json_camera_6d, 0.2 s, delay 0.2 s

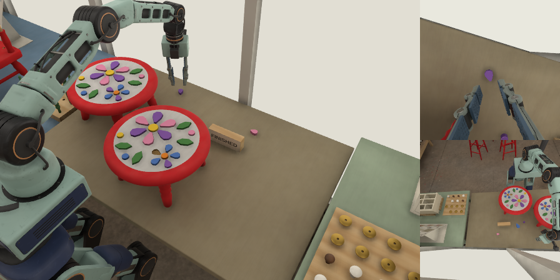R -126 -242 1384, 1 70 72, 100 0 -2, 36. Base. Camera 917, -1 -69 -73
{"arm": {"position": [-0.126, -0.242, 1.384], "rotation": [0.017, -0.718, 0.696, 1.000, 0.004, -0.020], "gripper": 0.036}, "base": [0.000, 0.000, 0.000]}

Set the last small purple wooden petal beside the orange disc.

{"arm": {"position": [-0.124, -0.231, 1.422], "rotation": [0.023, -0.727, 0.686, 1.000, 0.005, -0.029], "gripper": 0.036}, "base": [0.000, 0.000, 0.000]}
